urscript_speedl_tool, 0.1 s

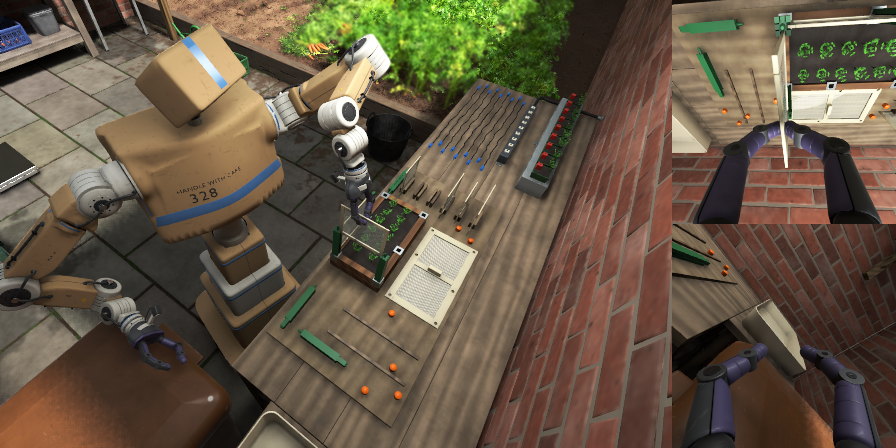R -377 928 256, 82 0 -58, -36 -78 -51, 38, tips 0 -28 146, 0 27 147. L 113 746 597, 25 94 -24, 59 5 81, 0, tips 0 6 144, 0 -6 146. Base. Camera 1073, 3 79 61, 100 -4 0

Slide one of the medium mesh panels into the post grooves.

speedl(in_tool([0.000, 0.000, 0.000, 0.00, 0.00, 0.00]), a=5) # right
rq_move(177) # right
set_thumb([0.000, 0.000, 0.000]) # right
set_index([0.000, 0.000, 0.000]) # right
speedl(in_tool([0.014, 0.000, 0.061, 0.00, 0.00, 0.00]), a=5) # left
rq_move(255) # left
set_thumb([0.000, 0.000, 0.000]) # left
set_index([0.000, 0.000, 0.000]) # left
set_base([0.000, 0.000, 0.00])
